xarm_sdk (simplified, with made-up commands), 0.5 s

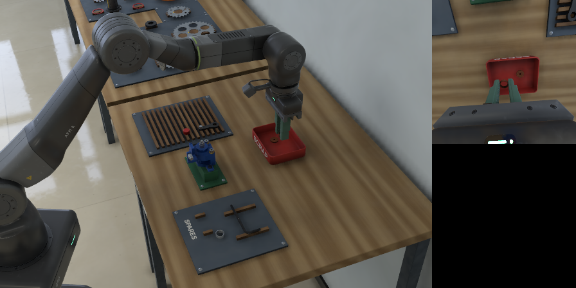R 693 267 61, 0 0 -100, -41 91 0, 18. Base. Camera 662 -853 941, -9 77 -63, 100 8 -5
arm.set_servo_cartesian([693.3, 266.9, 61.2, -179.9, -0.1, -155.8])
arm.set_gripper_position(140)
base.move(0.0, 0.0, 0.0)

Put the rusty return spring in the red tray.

arm.set_servo_cartesian([694.1, 267.5, 22.1, -179.9, -0.1, -155.8])
arm.set_gripper_position(2)
base.move(0.0, 0.2, 0.0)
